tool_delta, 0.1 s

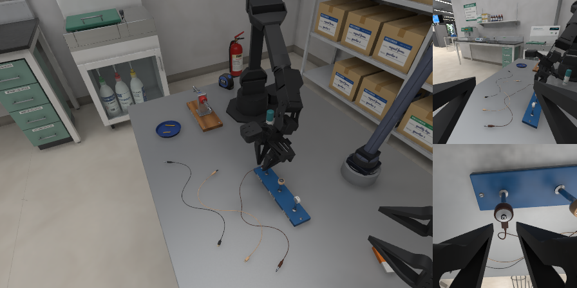R 101 563 511, -33 94 -13, 38 0 -93, 26. L 243 390 208, -79 10 61, 62 6 78, 66. Camera 626, -4 68 74, 100 6 0

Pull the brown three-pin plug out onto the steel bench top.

R501500500500500500500 L500500500
